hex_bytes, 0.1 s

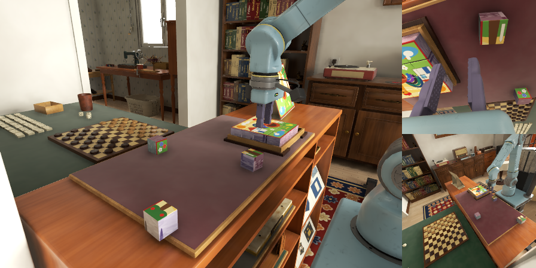R 152 188 600, 0 100 0, -64 0 -77, 33. Base. Camera 309, 0 34 94, 100 0 0

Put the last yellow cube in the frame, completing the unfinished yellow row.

8059607FE7F57FE81C7B5800800800
